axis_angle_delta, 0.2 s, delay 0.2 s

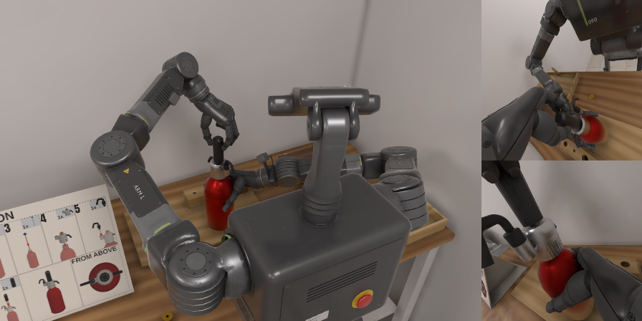R 454 2 121, -11 83 -55, 99 14 1, 90, tips 14 -2 125, 21 106 122, 4 98 127, -13 100 123, -28 99 105. L 459 -8 312, 1 1 -100, 66 75 2, 26, tips 14 -24 124, 24 -65 125, 6 -65 125, -10 -42 56, -22 -42 51. Base. Camera -443 359 1002, 71 -34 -61, -43 -90 1

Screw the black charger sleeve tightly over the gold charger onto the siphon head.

right position: -0.1 0.1 0.0; rotation: -0.50 0.86 0.07 0.8; gripper: 7.4; thumb: 0.1 2.7 0.2; index: 0.0 -0.6 0.2; middle: 0.0 -1.8 0.0; ring: 0.0 -0.7 0.1; little: 0.0 0.0 0.0
left position: 0.0 0.3 0.0; rotation: -0.02 -0.01 1.00 51.8; gripper: 3.2; thumb: 0.1 0.2 0.0; index: 0.0 -0.5 0.0; middle: 0.0 -0.4 0.0; ring: 0.0 0.0 0.0; little: 0.0 0.0 0.0
base: 0.0 0.0 0.0
